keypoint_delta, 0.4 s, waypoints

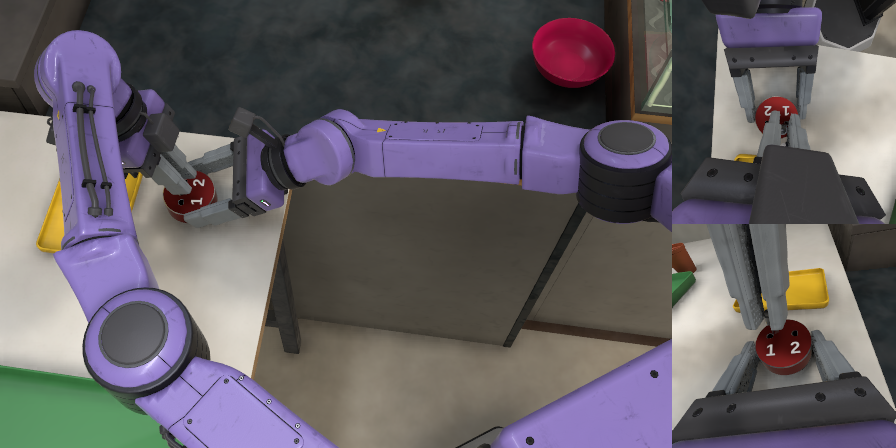R -202 899 519, -88 47 -3, -4 0 100, 69. L -216 848 511, 35 93 -8, -19 -1 -98, 13. Camera 920, -2 89 46, 100 2 0

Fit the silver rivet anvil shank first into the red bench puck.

R500502499500500512501500492 L500500493510500543491500518
